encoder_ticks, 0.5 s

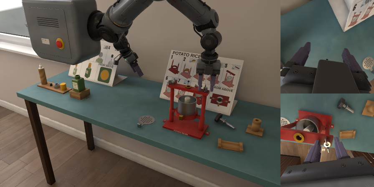R joints 32 132 -66 116 -53 21 -110, 165 -637 1097, 0 1 -100, 33 -94 0, 40. L joints 65 0 -80 102 -82 -42 141, 372 -160 1009, 29 -36 -89, -65 -76 10, 94. Torso joints 502. Base. Camera -784 -886 1549, 76 47 -45, 52 -86 -2
2412,3554,1301,3367,1451,2292,793,40,2785,2052,1137,3208,1114,1567,3648,94,502,0,0,2048

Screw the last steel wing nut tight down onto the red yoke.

2382,3531,1361,3332,1424,2313,803,40,2785,2052,1137,3208,1114,1567,3647,94,502,0,0,2048
